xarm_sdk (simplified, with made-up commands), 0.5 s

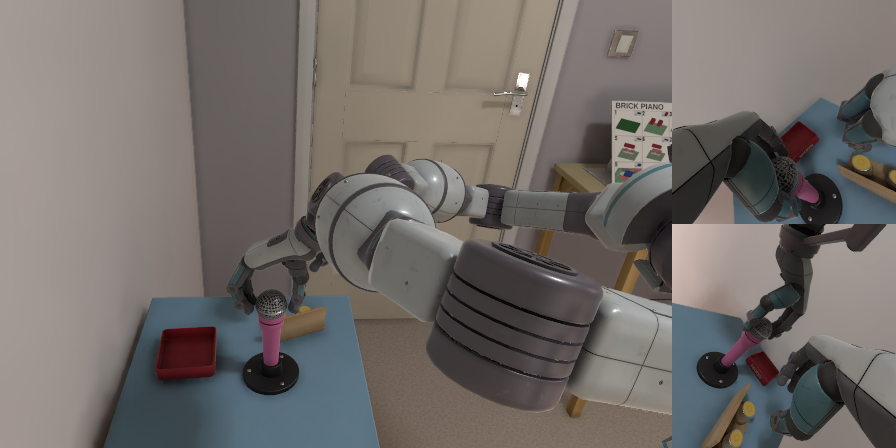R 756 -231 166, 38 0 -92, 75 58 31, 39, tips 21 28 153, 33 88 155, 9 88 154. L 795 -77 178, 0 2 -100, -100 -1 0, 60, tips 21 -17 153, 30 -98 155, 6 -98 155. Camera 648 692 781, 4 -87 -48, -99 -9 6
right.set_servo_cartesian([756.2, -230.9, 165.8, 161.3, 12.8, 123.2])
right.set_gripper_position(280)
right.move_thumb(21.4, 28.0, 153.4)
right.move_index(33.5, 87.6, 154.7)
right.move_middle(8.9, 87.5, 154.4)
left.set_servo_cartesian([795.4, -77.3, 177.6, 179.8, 0.9, -89.3])
left.set_gripper_position(430)
left.move_thumb(21.4, -17.4, 153.4)
left.move_index(30.2, -97.8, 154.6)
left.move_middle(5.8, -98.2, 154.6)

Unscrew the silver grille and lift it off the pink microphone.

right.set_servo_cartesian([756.3, -231.2, 165.4, 161.4, 12.8, 123.2])
right.set_gripper_position(279)
right.move_thumb(21.6, 28.3, 153.2)
right.move_index(33.4, 87.3, 154.6)
right.move_middle(9.2, 87.1, 154.3)
left.set_servo_cartesian([794.4, -76.6, 178.0, 180.1, 0.1, -135.0])
left.move_thumb(21.1, -17.6, 153.4)
left.move_index(30.2, -97.9, 154.6)
left.move_middle(5.8, -97.5, 153.9)
